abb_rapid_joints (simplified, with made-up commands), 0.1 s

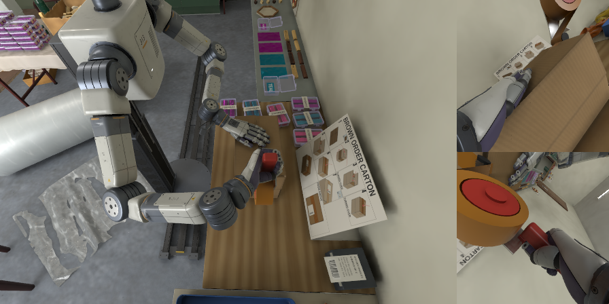R joints 3 45 24 99 -67 62 32, 561 -410 1217, 99 15 -6, -15 99 -6, 0, tips 47 70 100, 16 33 80, 5 30 78, -8 25 76, -18 26 77. L joints 46 8 -96 98 -16 -70 84, 460 -153 948, 38 -17 -91, -83 37 -42, 29, tips 52 -105 74, 27 -144 96, 4 -154 102, -18 -145 97, -40 -123 85. Torso joints 853. Base. Camera 433 -711 1719, -5 56 -82, 100 3 -5
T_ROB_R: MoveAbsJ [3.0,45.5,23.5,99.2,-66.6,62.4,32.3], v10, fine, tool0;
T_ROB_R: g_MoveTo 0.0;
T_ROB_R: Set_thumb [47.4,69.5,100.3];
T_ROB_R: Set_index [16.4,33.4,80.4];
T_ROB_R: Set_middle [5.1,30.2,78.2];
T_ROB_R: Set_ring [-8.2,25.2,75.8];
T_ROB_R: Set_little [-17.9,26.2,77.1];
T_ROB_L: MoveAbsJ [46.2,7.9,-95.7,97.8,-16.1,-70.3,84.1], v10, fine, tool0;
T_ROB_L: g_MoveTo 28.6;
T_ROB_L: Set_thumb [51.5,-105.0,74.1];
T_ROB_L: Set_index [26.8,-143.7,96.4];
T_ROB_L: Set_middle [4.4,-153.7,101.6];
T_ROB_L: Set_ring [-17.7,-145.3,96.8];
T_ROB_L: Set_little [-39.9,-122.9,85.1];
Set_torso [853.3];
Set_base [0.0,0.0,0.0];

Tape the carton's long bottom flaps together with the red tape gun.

T_ROB_R: MoveAbsJ [2.9,46.5,20.9,103.0,-70.1,59.4,34.8], v200, fine, tool0;
T_ROB_R: Set_thumb [46.8,85.7,84.6];
T_ROB_R: Set_index [15.5,34.3,76.6];
T_ROB_R: Set_middle [5.6,30.6,75.6];
T_ROB_R: Set_ring [-9.0,25.2,74.0];
T_ROB_R: Set_little [-12.2,24.2,68.9];
T_ROB_L: MoveAbsJ [46.6,7.6,-95.5,96.8,-13.0,-69.9,82.8], v80, fine, tool0;
T_ROB_L: g_MoveTo 13.7;
T_ROB_L: Set_thumb [51.4,-103.6,76.2];
T_ROB_L: Set_index [26.7,-141.6,98.9];
T_ROB_L: Set_middle [7.1,-143.3,112.1];
T_ROB_L: Set_ring [-17.6,-144.2,98.1];
T_ROB_L: Set_little [-39.9,-122.6,84.5];
Set_base [0.0,-0.1,0.0];
